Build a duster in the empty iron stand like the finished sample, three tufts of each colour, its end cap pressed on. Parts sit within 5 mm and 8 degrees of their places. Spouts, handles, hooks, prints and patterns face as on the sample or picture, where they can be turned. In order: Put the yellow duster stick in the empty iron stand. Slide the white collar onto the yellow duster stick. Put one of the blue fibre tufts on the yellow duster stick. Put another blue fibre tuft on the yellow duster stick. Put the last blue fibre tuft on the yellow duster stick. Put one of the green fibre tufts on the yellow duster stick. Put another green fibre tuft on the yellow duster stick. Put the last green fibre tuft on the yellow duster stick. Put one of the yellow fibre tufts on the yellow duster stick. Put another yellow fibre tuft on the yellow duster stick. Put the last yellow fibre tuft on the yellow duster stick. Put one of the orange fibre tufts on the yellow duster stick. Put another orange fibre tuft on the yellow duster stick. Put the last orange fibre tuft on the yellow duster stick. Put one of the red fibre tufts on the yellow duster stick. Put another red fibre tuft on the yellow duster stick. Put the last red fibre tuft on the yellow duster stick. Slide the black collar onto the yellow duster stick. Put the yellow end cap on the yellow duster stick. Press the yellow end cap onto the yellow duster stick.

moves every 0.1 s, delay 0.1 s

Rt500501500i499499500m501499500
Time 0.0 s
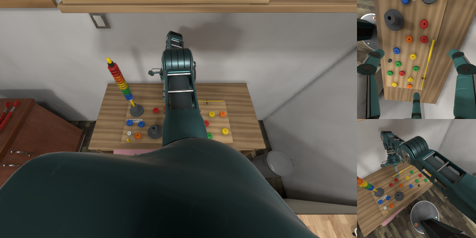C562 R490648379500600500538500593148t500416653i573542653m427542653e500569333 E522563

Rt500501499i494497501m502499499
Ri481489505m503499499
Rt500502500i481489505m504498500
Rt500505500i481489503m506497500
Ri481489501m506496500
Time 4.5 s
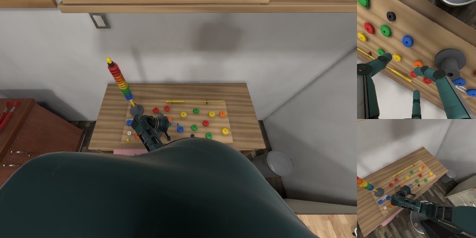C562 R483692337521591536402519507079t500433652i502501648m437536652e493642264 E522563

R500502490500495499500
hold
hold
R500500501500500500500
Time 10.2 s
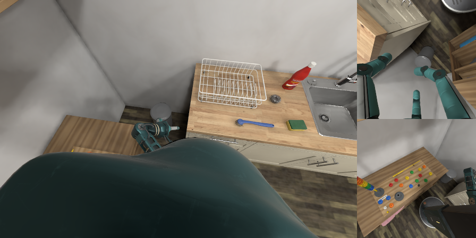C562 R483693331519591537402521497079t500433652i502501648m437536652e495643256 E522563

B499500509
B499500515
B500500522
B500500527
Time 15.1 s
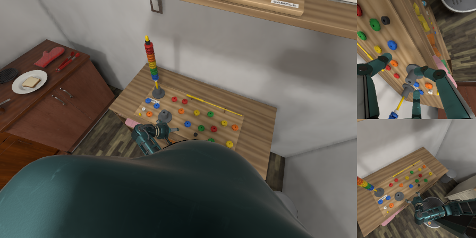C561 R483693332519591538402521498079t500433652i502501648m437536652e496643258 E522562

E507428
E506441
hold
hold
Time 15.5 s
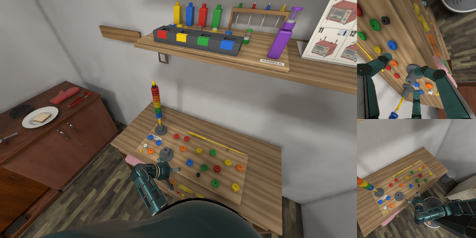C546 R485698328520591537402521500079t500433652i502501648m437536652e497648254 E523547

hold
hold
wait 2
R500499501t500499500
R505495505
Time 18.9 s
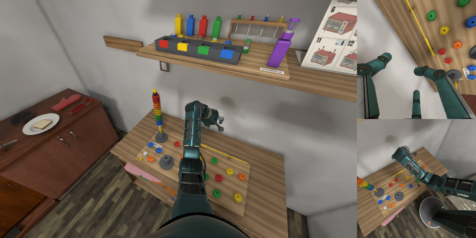C544 R547645389520591537402521500079t500432652i502501648m437536652e512620306 E523545

R500521500e500522500
R500525500e500524499
R500529500e500525498
R500528500e500524498
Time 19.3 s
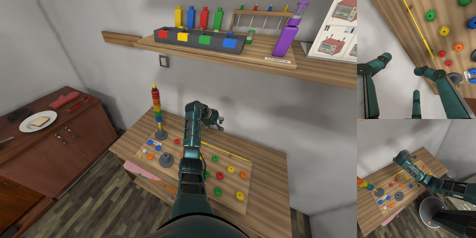C544 R547645389520591537402521500079t500432652i502501648m437536652e512619306 E523545

R500523500e500523499
R500520500e500522500
R500521500e500522500
R500522500e500522500
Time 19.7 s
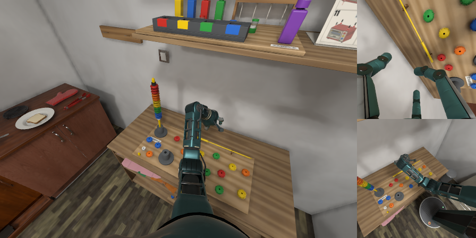C544 R547646389520591537402521500079t500432652i502501648m437536652e512620306 E523545

R500521500e500522500
R500521500e500522500
R500522500e500522500
R500522500e500522500
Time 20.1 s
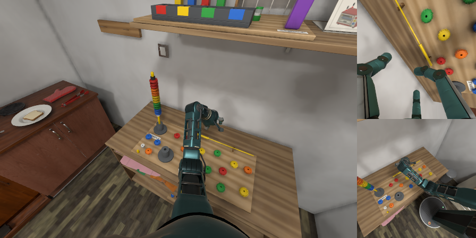C544 R547646389520591537402521500079t500432652i502501648m437536652e512620306 E523545

R500522500e500522500
R500520500e500522500
R500521500e500522500
R500522500e500522500
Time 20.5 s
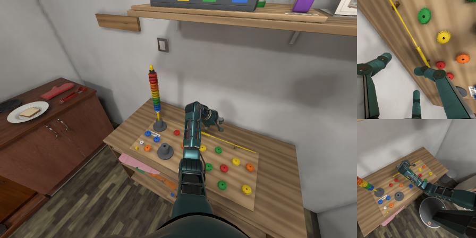C544 R547646389520591537402521500079t500432652i502501648m437536652e512620306 E523545

R500522500e500522500
R500522500e500522500
R500522500e500522500
R500522500e500522499
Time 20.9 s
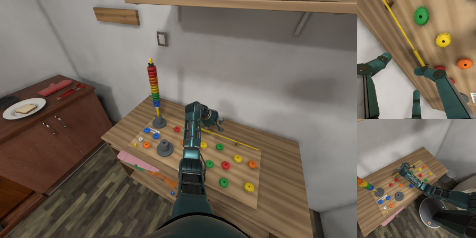C544 R547646389520591537402521500079t500432652i502501648m437536652e512620306 E523545

R500522500e500522500
R500522500e500522500
R500521500e500522500
R500520500e500522500
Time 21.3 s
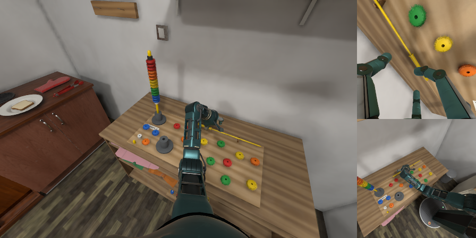C544 R547646389520591537402521500079t500432652i502501648m437536652e512620306 E523545

R500518500e500521501
R500515500e500519501
R500510500e500513501
R500505500
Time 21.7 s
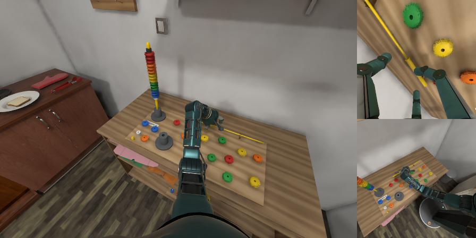C544 R547644389520591537402521500079t500432652i502501648m437536652e512620306 E523545

hold
hold
hold
hold
R500502501
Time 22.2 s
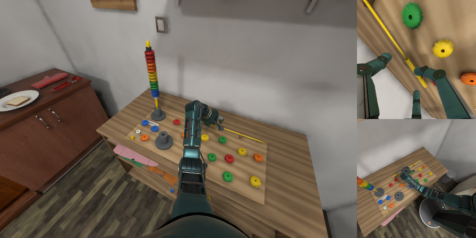C544 R547644389520591537402521500079t500432652i502501648m437536652e512620306 E523545

R502505504
R504507508
R507511512
R508514515
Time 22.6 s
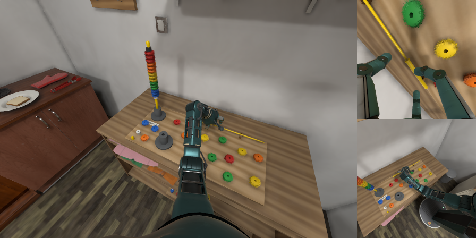C544 R548647391520591537402521500079t500432652i502501648m437536652e512619307 E523545

R507514512
R504512507
hold
R500502500
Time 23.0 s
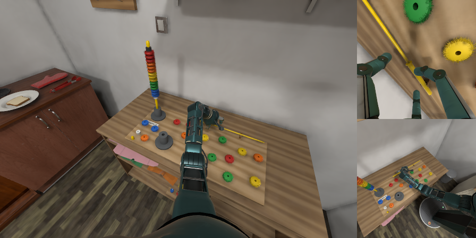C544 R551652395520591537402521500079t500432652i502501648m437536652e514616310 E523545

hold
R500501500
hold
R500501501
R501506504
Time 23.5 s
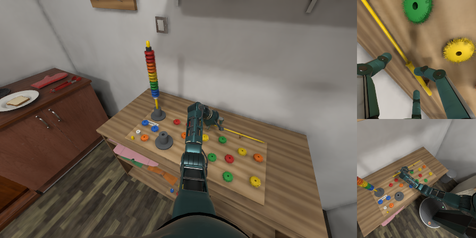C544 R551652395520591537402521500079t500432652i502501648m437536652e514616310 E523545

R501512507
R502517509
R503518510
R504517508
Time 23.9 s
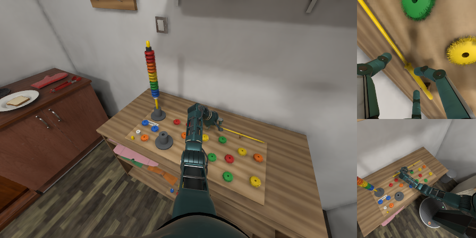C544 R551657398520591537402521500079t500432652i502501648m437536652e514614311 E523545

R503514506
R502508503
hold
hold
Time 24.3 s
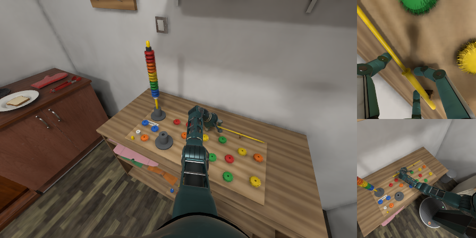C544 R553662400520591537402521500079t500432652i502501648m437536652e515610314 E523545

hold
Rt500514500i494497495m507496501
Ri492496494m509495501
Ri493496494m509495501
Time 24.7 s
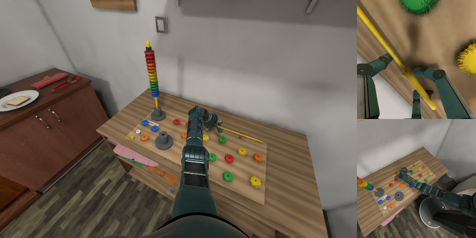C544 R553662400520591537402521500071t500439652i499500646m440535653e515610314 E523545

Rt500505500i494497494m507496500
Rt500506500i493496493m507496500
Rt500507501m508496500
Rt500509500m509495500
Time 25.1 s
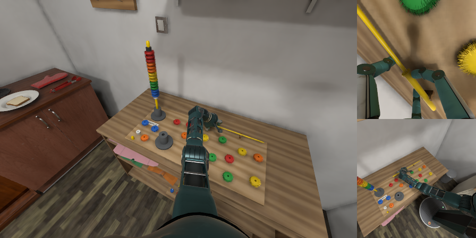C544 R553662400520591537402521500064t500445652i496498643m446531653e515610314 E523545

Rt500509500i493496495m510494500
Rm510494500
Rt500506499m510494499
hold
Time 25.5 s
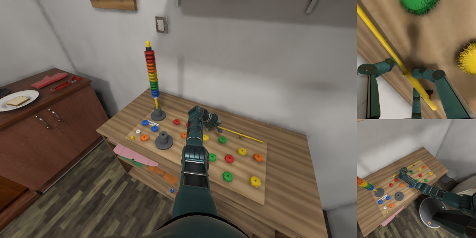C544 R553662400520591537402521500059t500448653i497499644m450529653e515610314 E523545

hold
R499491501500499500500
R497482500500499498500
R490473498499498493500
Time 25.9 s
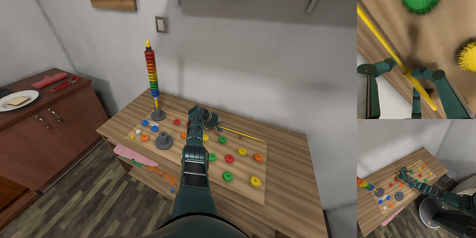C544 R552660401520591537402522500057t500448652i498499644m451528652e515610314 E523545

R483471495497496488500
R478473492496495485500
R475478490496495483500
R474482489496495482500
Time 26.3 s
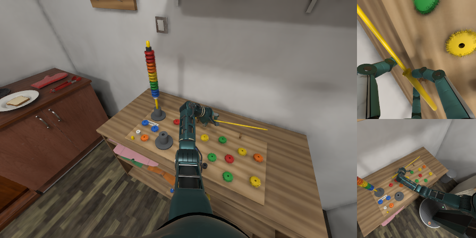C544 R546649398534587535408538493057t500448652i498499644m451528652e509614312 E523545

R473482488497495482500
R472482487497495482500
R471481486498495481500
R471479486498496481500
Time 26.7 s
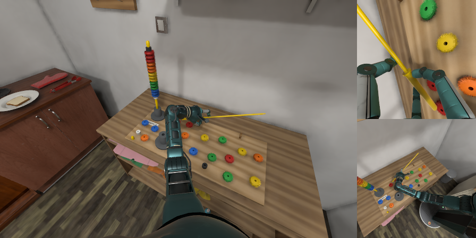C544 R534641393553578535422560484057t500448652i498499644m451528652e499620307 E523545

R471478485498496482500
R470476484497495482500
R470474484497494482500
R469473485497494482500
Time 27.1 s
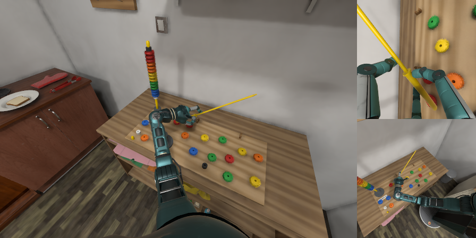C544 R522630387569562536442578477057t500448652i498499644m451528652e490625301 E523545

R469474486497494483500
R470476486496494483500
R471477486495494482500
R472479486495494482500
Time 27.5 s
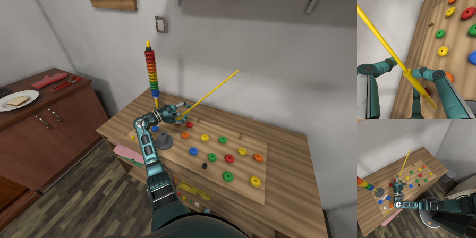C544 R510619381579545540466588468057t500448652i498499644m451528652e483628295 E523545

R472480486496494483500
R471482486497494483500
R471483486497495482500
R471486485497495482500
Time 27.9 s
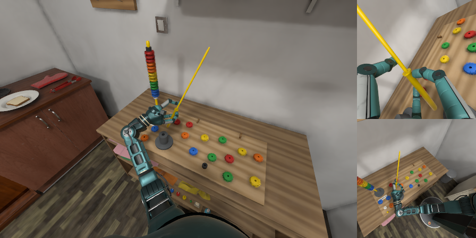C544 R498610375585527545492592461057t500448652i498499644m451528652e479631289 E523545

R471488484497495482500
R473491484498495483500
R476495486498496485500
R482503490499497489500
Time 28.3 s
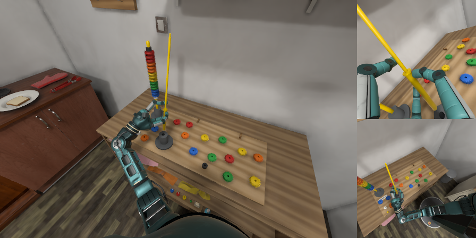C544 R486605369586507551518589458057t500448652i498499644m451528652e477635282 E523545

R489508494499499493500
R496507497
hold
hold
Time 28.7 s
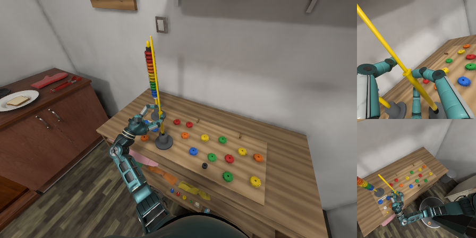C544 R482607366585500552526586457057t500448652i498499644m451528652e477636278 E523545

hold
R500505502501499500500
R500510503502499500500
R500512502502500500500
R500511501
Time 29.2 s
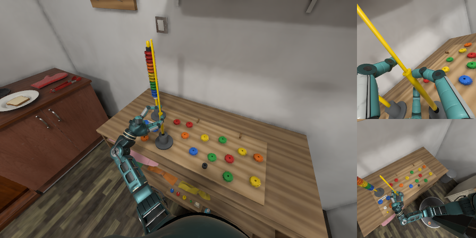C544 R482610367585499553526587459057t500448652i498499644m451528652e477637278 E523545

R500509501
R500508500
R500509500
R500512500
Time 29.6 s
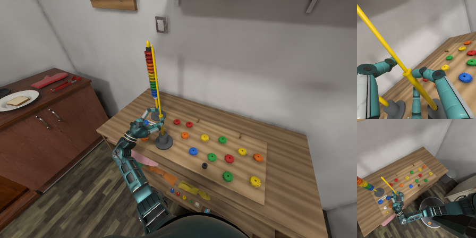C544 R482614367585499552526587459057t500448652i498499644m452528652e477637278 E523545

R500517500
R500522500
R500524500
R500523500
